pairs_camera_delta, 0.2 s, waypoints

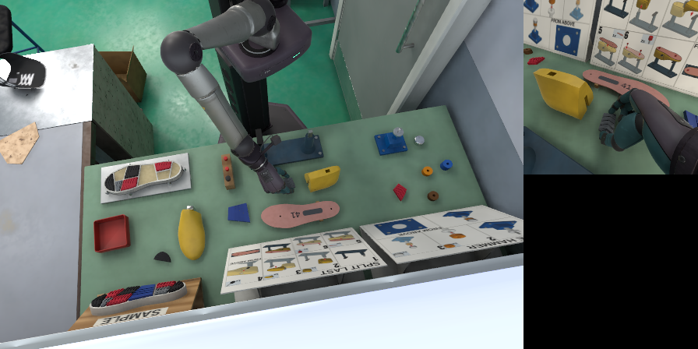R 96 30 1196, 56 14 82, 29 89 -35, 23, tips 15 20 124, 16 73 125, 6 44 72, -10 40 63, -21 40 57. Base. Camera 1999, -6 -35 -93

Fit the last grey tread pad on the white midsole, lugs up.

position x=-16 y=-2 z=-24 rotation rx=+0.4 ry=+2.1 rz=+2.1 grip=-15 thumb thumb_x=+0 thumb_y=+11 thumb_z=-1 index index_x=+1 index_y=-11 index_z=-2 middle middle_x=+0 middle_y=+0 middle_z=-3 ring ring_x=+0 ring_y=+0 ring_z=-2 little little_x=+0 little_y=+0 little_z=-2
